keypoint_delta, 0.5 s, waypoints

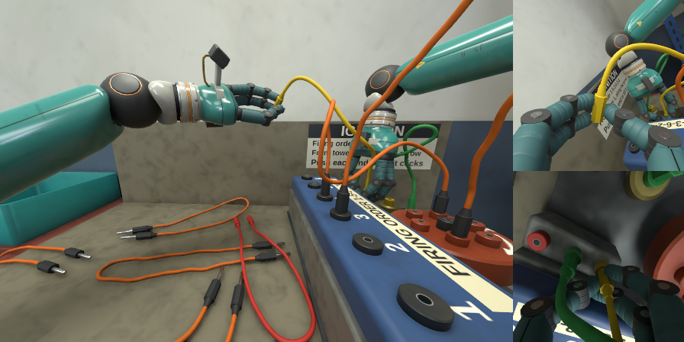R 233 141 359, -14 99 -10, 50 -2 -87, 0, tips 0 -5 142, 12 14 147, -12 -2 144. L 35 -47 362, 89 -4 45, 38 59 -71, 8, tips 0 13 145, 12 -11 147, -12 -14 146. Base. Head -4 13. Camera 1072, 0 23 97, 100 0 0

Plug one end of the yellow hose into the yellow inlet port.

R500496500500500500500500500t500522486i500475488m500484490 L500500500497495506503505494t500490496i500510496m500509497 B500500500 E499500
